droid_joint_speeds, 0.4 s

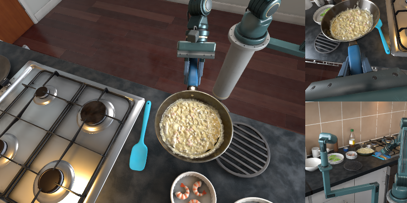R joints 35 17 126 -35 9 -44, 435 -111 118, 63 25 -73, 39 -92 2, 29. Camera 795 -27 601, -42 -29 -86, -48 87 -6

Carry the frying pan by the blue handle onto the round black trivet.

[-0.45, -0.08, 0.33, 0.09, -0.30, -0.03, 1.00]
